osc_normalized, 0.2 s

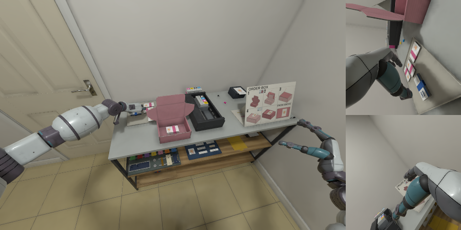R 460 -548 273, 84 53 -13, 53 -76 37, 119, tips 21 -14 152, 30 130 154, 6 130 154. L 830 279 91, 72 16 -67, -22 98 0, 63, tips 21 -2 153, 22 -115 154, 9 -54 93. Base. Head 0 45. Camera 149 0 699, 71 0 -70, 0 -100 0

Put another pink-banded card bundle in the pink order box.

[0.000, 0.000, 0.000, 0.000, 0.000, 0.000, -1.00, 0.000, 0.000, 0.000, 0.000, 0.000, 0.000, 0.000, 0.000, 0.000, 0.260, -0.110, -0.065, -0.005, -0.016, 0.003, -0.05, 0.000, 0.000, 0.000, 0.000, 0.000, 0.000, 0.000, 0.000, 0.000, 0.000, 0.000, 0.000, 0.000, 0.000]
